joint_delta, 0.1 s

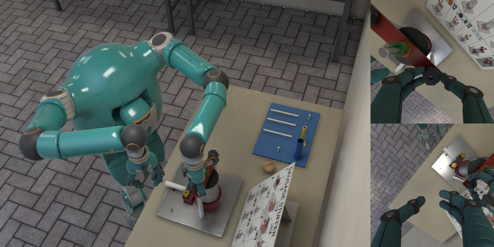R joints 126 59 -89 85 118 -96 -22, 490 -153 351, -1 0 -100, 27 96 0, 27, tips 0 -22 145, 12 22 147, -12 21 147. L joints 109 28 -73 64 -83 95 42, 542 -6 224, 0 0 -100, 96 -30 0, 27, tips 0 21 145, 12 -23 147, -12 -23 147. Torso joints 467. Base. Camera 1176 -391 1463, -55 32 -77, 60 79 -10

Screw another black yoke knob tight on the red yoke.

R500500500499500500499501t500500500i500500500m500501500 L497497507502488502209485t500492498i500508498m500507498 B500500500
